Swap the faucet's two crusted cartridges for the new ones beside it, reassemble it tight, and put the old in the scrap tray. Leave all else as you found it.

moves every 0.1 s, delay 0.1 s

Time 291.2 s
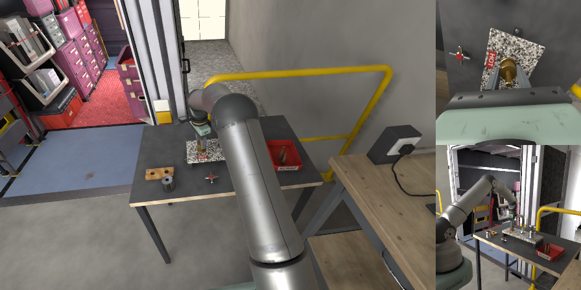C544 R484660417500600500460500592034e510563339 E492544

R500502500500557500500
R500502500500556500500
R500502500500555500500
R500502500500550500500
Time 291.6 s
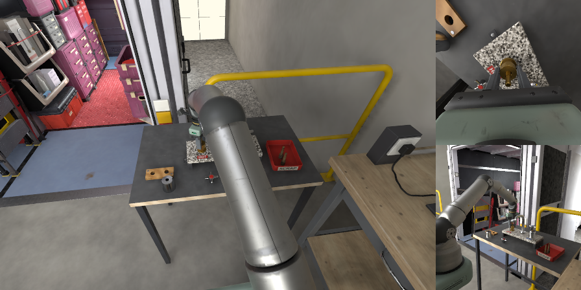C544 R484660417499600500544500590035e504564336 E492544

R500502499500544500500
R500501499500537500500
R500501500500529500500
R500501500500516500500
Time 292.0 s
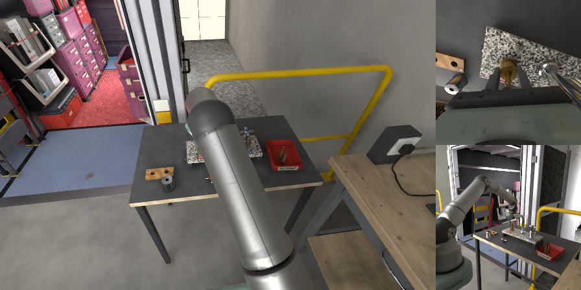C544 R484660416500600500590500544035e499565335 E492544

hold
hold
R500501500499503500516
hold
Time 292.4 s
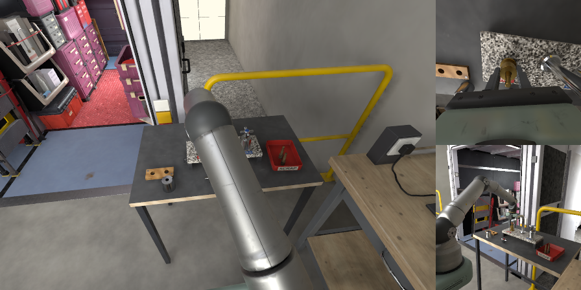C544 R484660417500600500594500533035e498565334 E492544

R500501500500502500500
hold
R500497500500499500500
R500487500500491500500
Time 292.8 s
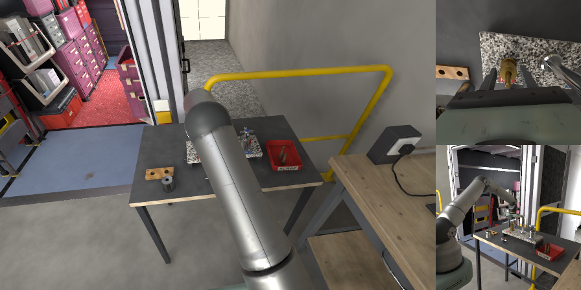C544 R484660417500600500595500531051e498565335 E492544

R500474500500481500515
R500464500500467500500
R499459499500455500500
R494464492500449500500
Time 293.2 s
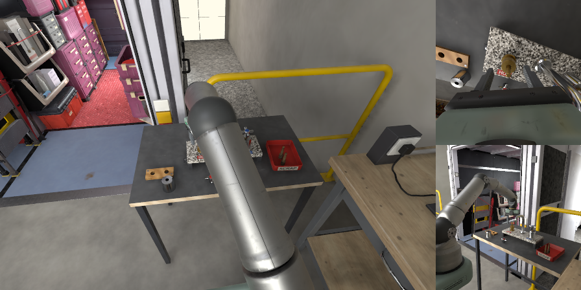C544 R484650416500600500581500558066e501561333 E492544

R487475483500448500500
R479493473500449500500
R472509465500449500500
R468522461500449499500
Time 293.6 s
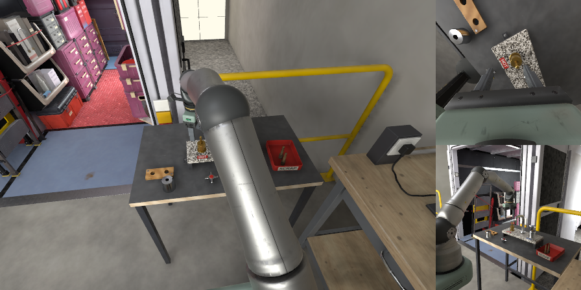C544 R479639409500600500516500599066e504552327 E492544

R468529461500449500500
R469533462500449500500
R470534463500449500500
R471534464499448500500
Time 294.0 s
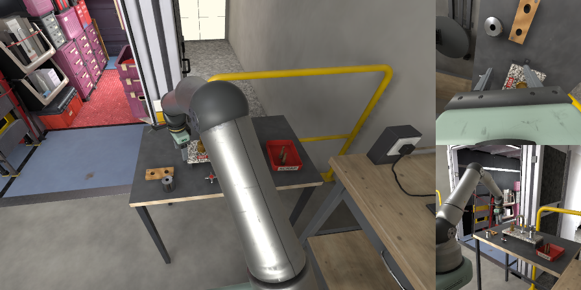C544 R464651392500600501441499580066e502548322 E492544

R474531467499449500500
R480523475500449500500e502507508
R487516483500453500500
R494508492500471500500
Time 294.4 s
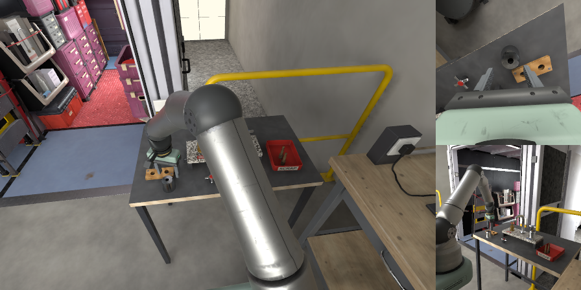C544 R453664378500600500401500513066e501551324 E492544

hold
hold
hold
hold
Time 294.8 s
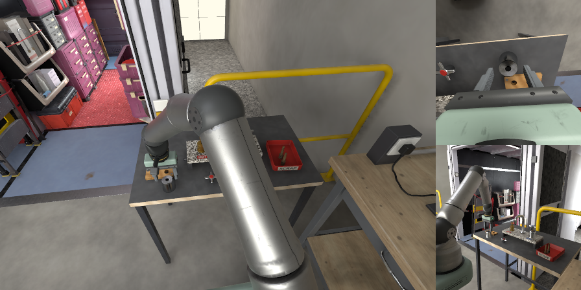C544 R451666376500600500401500488066e502552325 E492544

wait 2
R500507500
R500514500
R500515500
R500512500
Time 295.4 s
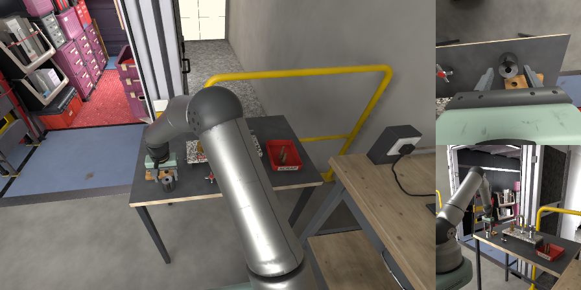C544 R451669376500600500401500488066e501553327 E492544

R500507500
hold
hold
hold
R500500501500500500460
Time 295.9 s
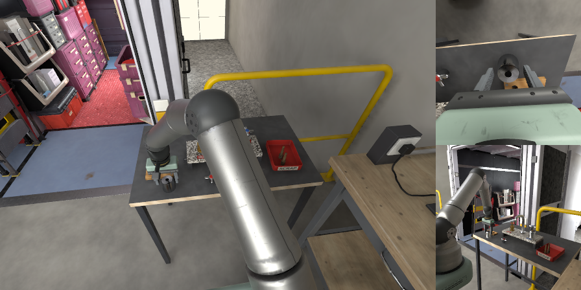C544 R451673376500600500401500488066e500555328 E492544

R500500500500500500460
R501500500500500500460
R500500500500500500490
R500498500500500500490
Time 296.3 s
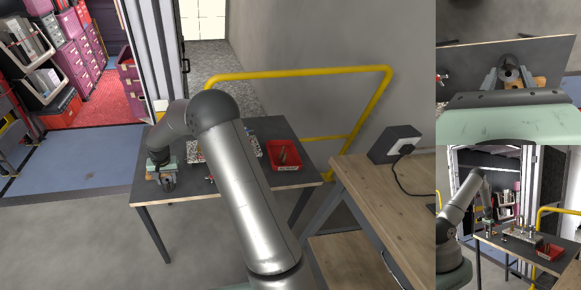C544 R452673376500600500401500488050e500555328 E492544

R500487500500500500490
R500474501500496500500
R501464502500478500500
R502460503500459500500
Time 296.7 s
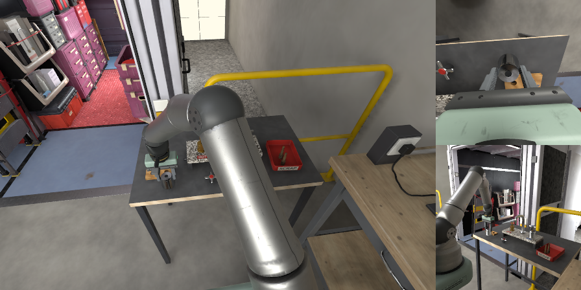C544 R451665376500600500402500480050e502552326 E492544

R505459505500451500500
R507460508500448500500
R509462512500447500500
R512464515500448500500
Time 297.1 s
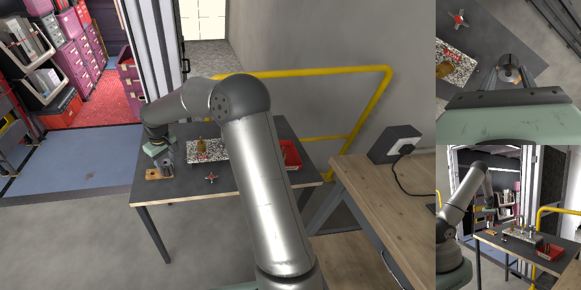C544 R454647379500600500443500418050e512546325 E492544

R516468520500448499500
R519474524500447499500
R522483528500447500500e524511516
R524490531500447500500
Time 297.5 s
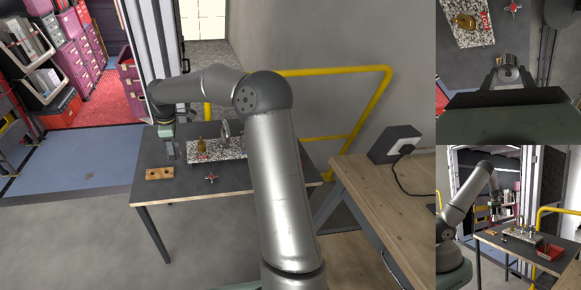C544 R460635387500600500510500400050e522546327 E492544

R526497533500447500500
R525501532500447500500
R526504532500447500500
R525506531501448500500
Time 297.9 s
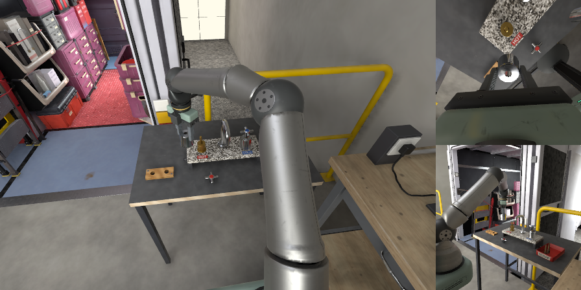C544 R473633403500600499585500448050e531554336 E492544

R522506528501447500500
R518504523500448500500
R512503516500454500500
R507502510500459500500e509515508
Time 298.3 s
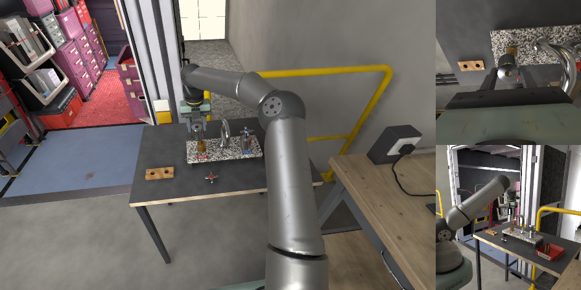C544 R482635413500600500599500515050e537564343 E492544

R505500506500467500500e512518509
R503501504500482500500e509513506
hold
hold
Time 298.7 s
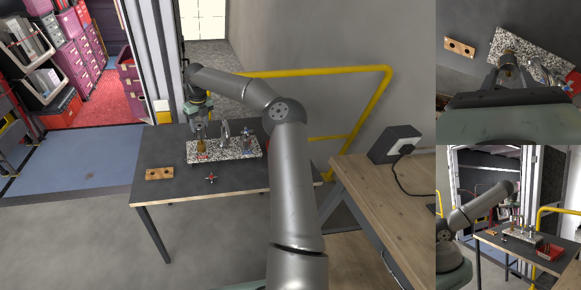C544 R484636417500600500581500559050e541571346 E492544

hold
R500510500
R500521499
R500527500
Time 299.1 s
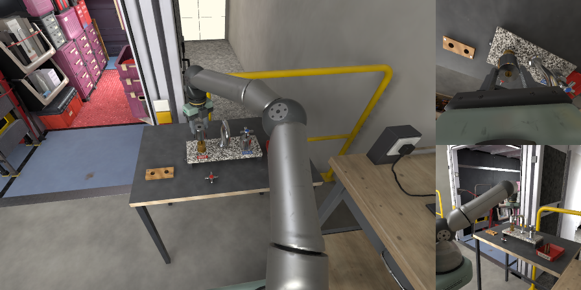C544 R484639417500600500581500559050e541571347 E492544

R501528500
R500529500
R500528500
R499522499
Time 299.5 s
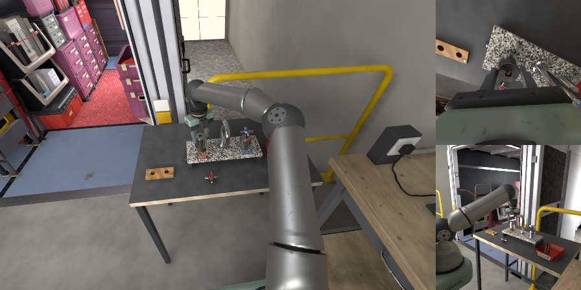C544 R484652417500600499581500559050e542576349 E492544

R500515500
R500507500
hold
hold
R499504500500524501500e500501500
